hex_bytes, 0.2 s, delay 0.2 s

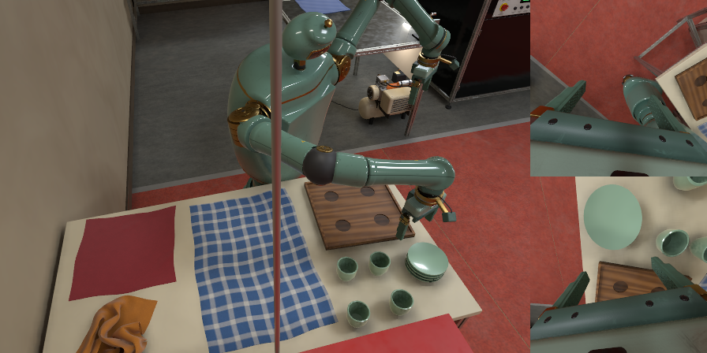R 409 853 676, 0 100 1, -84 0 -54, 110. L 545 744 1200, 0 100 0, -64 0 -77, 110. Base. Camera 1774, -2 69 72, 100 2 0

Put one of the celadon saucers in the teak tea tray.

91882C85F80F7FF866000800800800800800800000800800800
